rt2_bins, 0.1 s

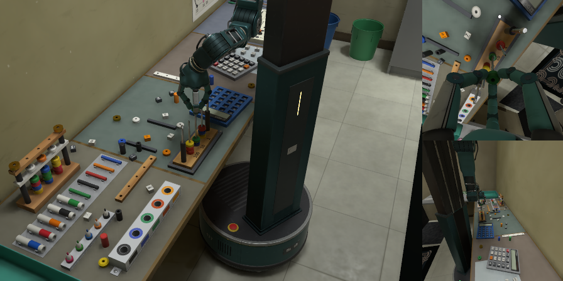R -52 356 181, 0 0 -100, -87 -50 0, 22, tips 0 -18 151, 17 10 151, -17 10 152. Base. Camera -1043 999 1008, 63 -45 -63, -58 -82 0

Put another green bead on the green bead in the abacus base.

0 128 128 124 128 128 128 244 128 128 128 128 128 128 128 128 128 128 128 128
